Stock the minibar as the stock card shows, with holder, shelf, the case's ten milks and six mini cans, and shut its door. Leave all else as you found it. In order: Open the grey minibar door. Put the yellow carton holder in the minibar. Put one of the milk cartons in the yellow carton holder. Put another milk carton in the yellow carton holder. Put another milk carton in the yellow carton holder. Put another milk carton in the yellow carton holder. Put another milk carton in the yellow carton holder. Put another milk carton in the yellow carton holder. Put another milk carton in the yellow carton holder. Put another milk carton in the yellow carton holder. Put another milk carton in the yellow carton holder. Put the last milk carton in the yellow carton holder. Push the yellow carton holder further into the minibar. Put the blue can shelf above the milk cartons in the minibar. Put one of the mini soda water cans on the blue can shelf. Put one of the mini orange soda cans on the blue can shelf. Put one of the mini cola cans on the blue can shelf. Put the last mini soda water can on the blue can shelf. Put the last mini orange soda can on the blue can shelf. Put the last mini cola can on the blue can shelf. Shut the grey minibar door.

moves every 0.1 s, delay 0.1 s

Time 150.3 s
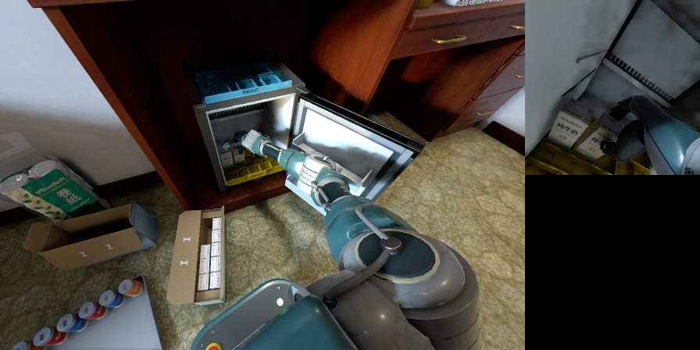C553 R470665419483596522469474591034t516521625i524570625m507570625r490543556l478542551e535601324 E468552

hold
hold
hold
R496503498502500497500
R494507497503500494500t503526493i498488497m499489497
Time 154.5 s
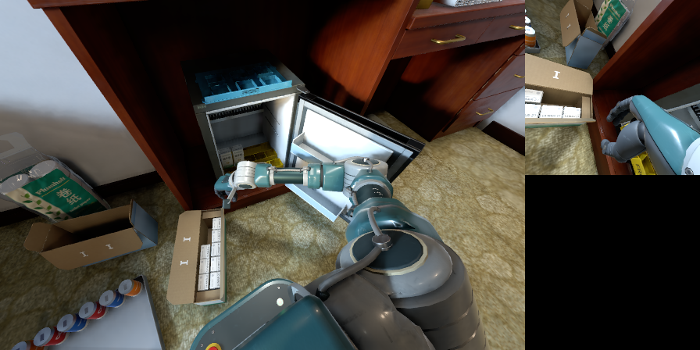C553 R462665347507600505408505540031t515524624i524570625m506571625r490540567l479539560e562598319 E468552

R464521477494469489500t500504500i500495500m500495500
R469526480495473490500i500495500m500495500e449504508
R477532484496480493500t499503500i500495500m500496500
R486540490498488496500t499503500i500495500
R494548495t500504500
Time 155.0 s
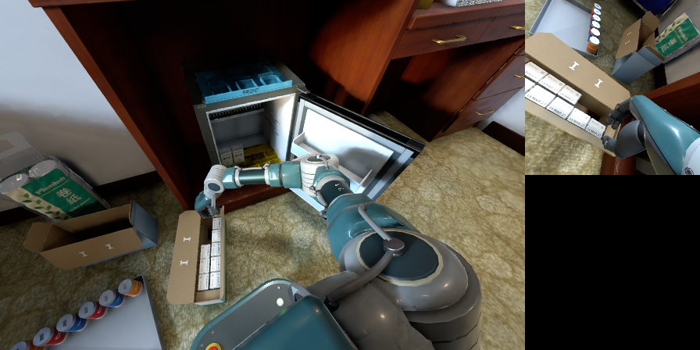C553 R446680337523597502403523492017t515530624i524562626m506562625r490540567l479539560e536600325 E468552

R499538499500499500500t501504499i500497499m500497499r500500499
R501517499t501511497i499494498m500494498r500500497l500500498
Rt500501500i500499500m500499500r500500499l500500499
R500499500t500503499i500498500m500499499
Rt499496502i501503501m500503501r500500502l500500501
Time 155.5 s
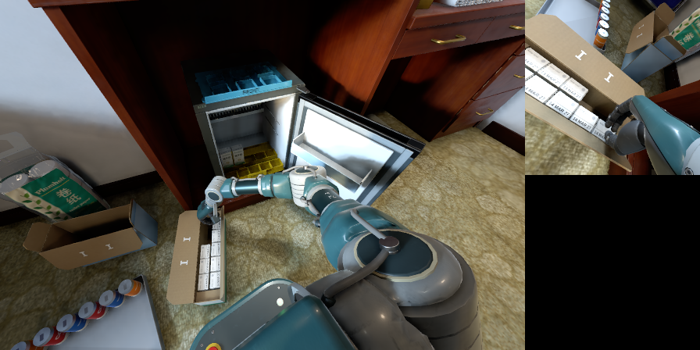C553 R445692336524597502404524490005t516537623i523557625m506557624r490540565l479539559e529606321 E468552

R499503501r500500501
R498507502500501500500t500497501
R497510503500501499500t500499500
R497511504501501499500
R497510503501501499500
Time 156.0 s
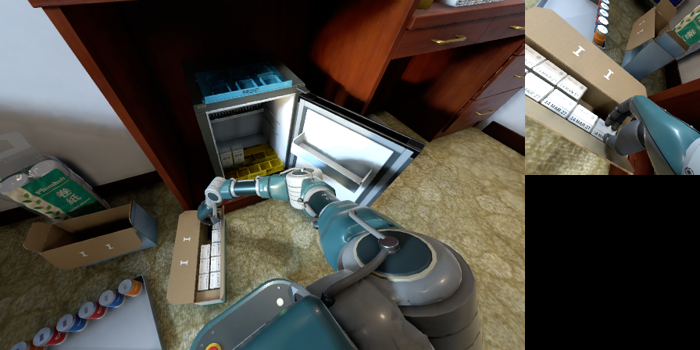C553 R445696337525597502404525491010t515534624i524559625m506559625r490540566l478539559e527608320 E468552

R498508501500501498500
R499506500500500497500
R500506500501500497500
R500504500501500498500
R501503500
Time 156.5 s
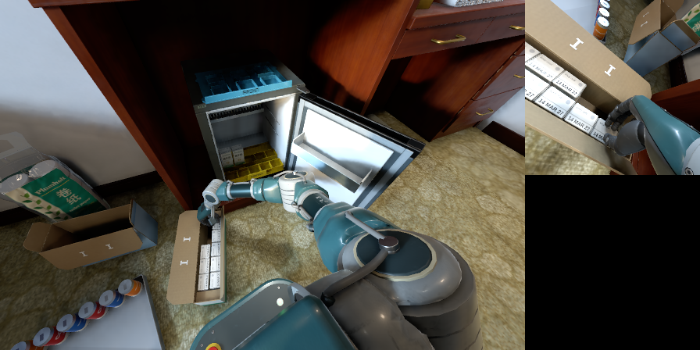C553 R444700338528596502405529492009t515534624i524558625m506559625r490540566l478539559e522609318 E468552

Ri500502501
hold
Rt500499500i500504501m500502500
R501502500t500498500i500507501m500504500
R500502500500500501500t500499500i500506502m500503501
R498502500500500503500t500496500i500511502m500507501
R498503500500500503500t500499500i500509502m500505501
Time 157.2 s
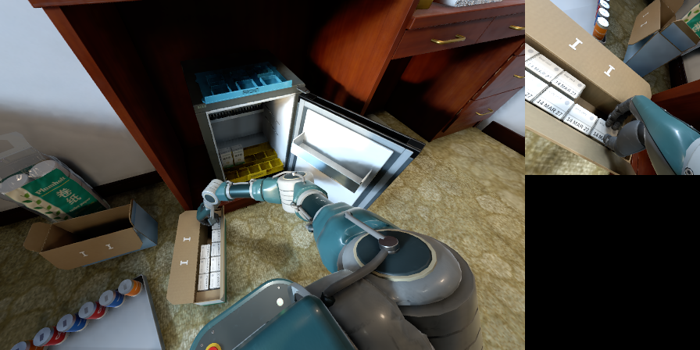C553 R443700338527596502404527491012t515533624i523558625m506561625r490540566l478539559e521609318 E468552

R498503499500500503500t500495500i500514501m500509501
R500504499500500504500t500499500i501511502m500505501
R500504499500500504500t500495500i501515501m500509501
R501505499500500504500
R501505499i501512501
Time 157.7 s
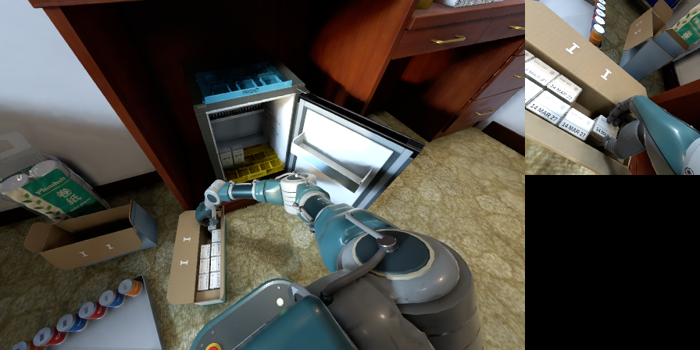C553 R441700338519598502402519491027t515528624i523569625m506571625r490540566l478539559e523610317 E468552

R503505499500501501500
R503505499499500504500i501504501m500500501
R504506499498500510500i501501500m500499500
R505506499498500515500i500496500m500498501
R505505499498500517500t500498500m500502501
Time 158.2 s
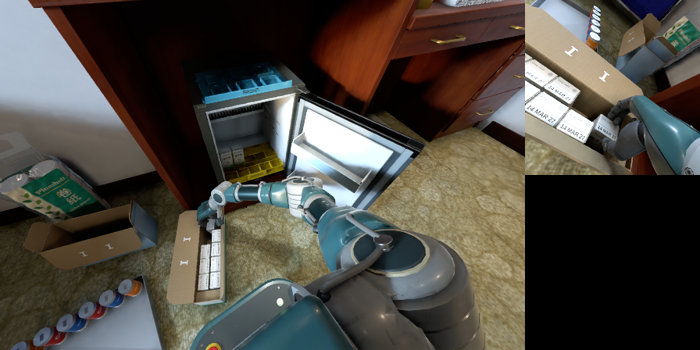C553 R440701338506600500401506491033t515526624i524577626m506571625r490540566l478539559e527612316 E468552

R505503499498500517500t501503499i499497499m500499500
R504501499498500517500t500497500i500497499m500501500
R502499501499501512500t500496500i500499499m500501500e509510488
R499499501
R498501500501500499500t500491500i500503500m500504500
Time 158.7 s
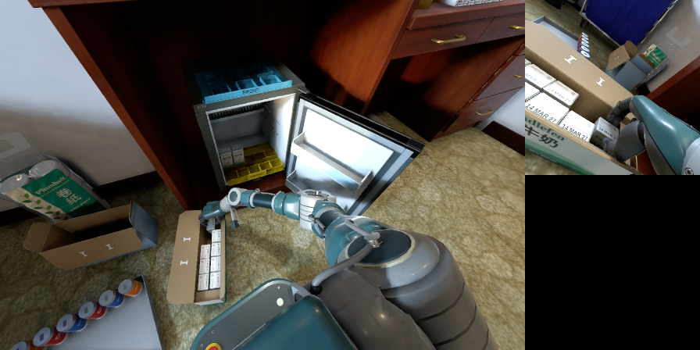C553 R441701338479598497403479492031t515525624i524572625m506572625r490540566l478539559e536620308 E468552

R498501499501500497500t500494501i500501501m500501500
R498502499501500493500t500491501i500503501m500503500
R498504499501500487500t500493501i500501500m500501500
R498505499501500484500t500492500i500502500m500502500
R498505499502500482500t500497500i500498500m500501501
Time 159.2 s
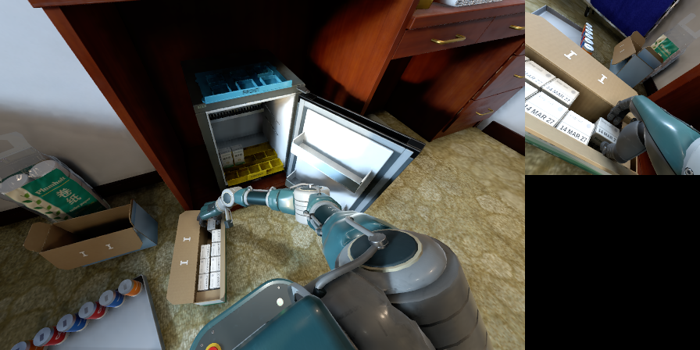C553 R440703338493600499401493492039t515519625i524574625m506572625r490540566l478539559e532616312 E468552

R498505499502500486500t500501500i500495500m500502501
Rt500502500i500494500
R499504498i500494500
Rt500510498i499497499m500497499
Rt501525494i498490497m500490497r500500498l501500498
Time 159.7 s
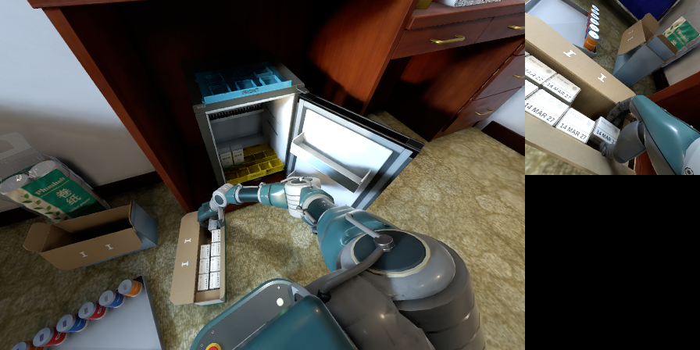C552 R440703338507600501401507492036t516518625i524569626m506569625r490540566l478539559e526612316 E468552

Rt503538487i498484495m499484494r500500497
Rt503540485i498482494m499483493l501500497
Rt503540485i498482494m499482493r500500497
Rr500500497l501500497
Rr500500497
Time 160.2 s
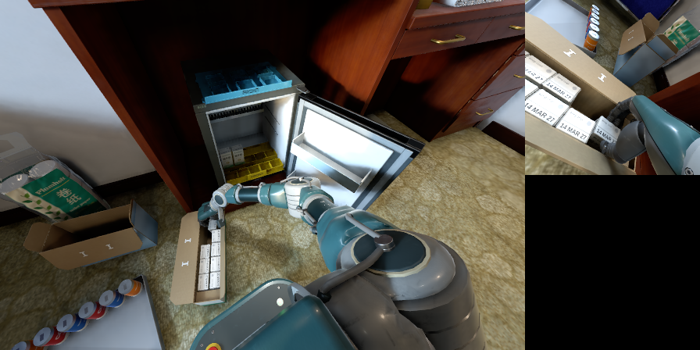C552 R440703338507600501401507492032t516520624i523568625m506568625r490540562l479539556e526612316 E468552

Rr500500497l500500498
Rt502538486m499483493r500500497l500500498
R499495497499499504500t502537487i499483495m499484493l500500498
R500481497498499512500t501536488i499484495m499485494r500501498l500501498
R500477499499500512500t501535489
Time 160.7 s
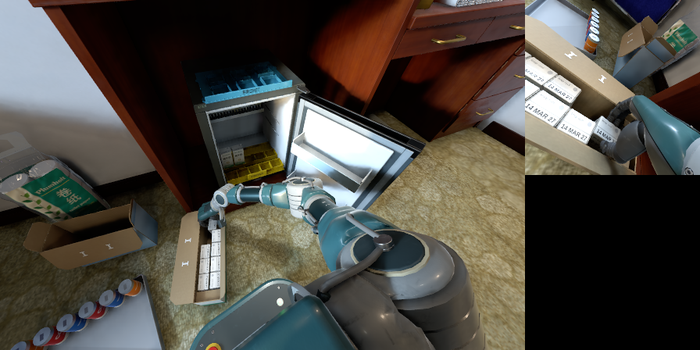C553 R440702337502600500400502491033t516520624i523569625m506568625r491540558l479539553e528613315 E468552

R500486501500500506500t502534489i498485496l500501499
R499495499t502533490r499501499l500501499
Rt502532490m500485494
R500498500i499486496r499501499l500501499
R500481500t502531490r500502499e506489509
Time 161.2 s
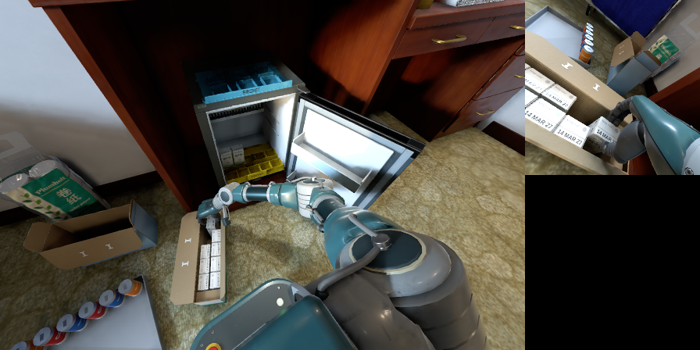C553 R440697337493600500401493491033t515520624i523569625m506568625r490541557l478541551e534613315 E468552

R500454500m500486494e517477518
R500436500e523472520
R501433499500500501500e521472518
R500433499501500501500
R500433499t502532490m499484494
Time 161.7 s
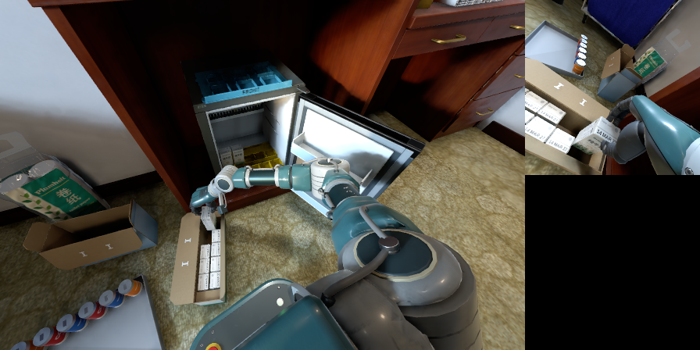C553 R440670337492600501401492491033t515520624i524568625m507568625r490543556l478542551e543602323 E468552

R512447504500508500500
R529468513500519500500
R542485519500527500500
R547491521499532500500
R549494522499533500500
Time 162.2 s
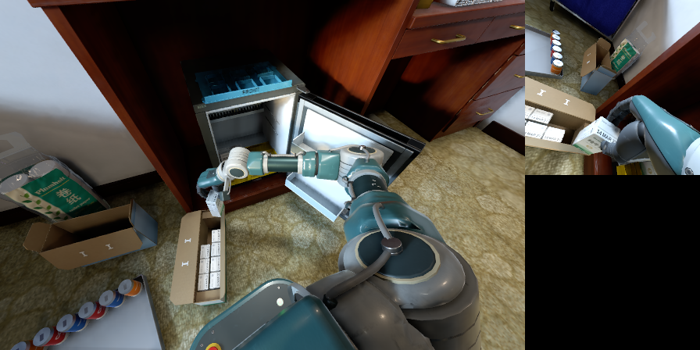C553 R453650344493600504403492522033t515520624i524568625m507568625r490543556l478542551e558592324 E468552

R549495522500533500500
R551495525500534499500
R555495528500534499500
R554496531500534499500
R548497534500533499500e515490493
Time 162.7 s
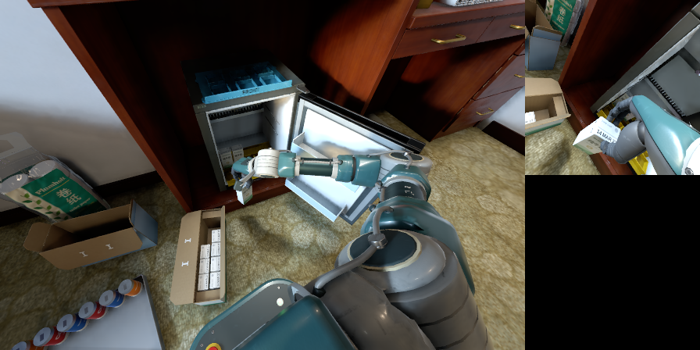C553 R482647358496600507435492575033t515520624i524568625m507568625r490543556l478542551e578588315 E468552

R538498536499527502500e509491497
R529500538497517506500
R522503543496508508500
R516503551496503510500
R507502554498501508500
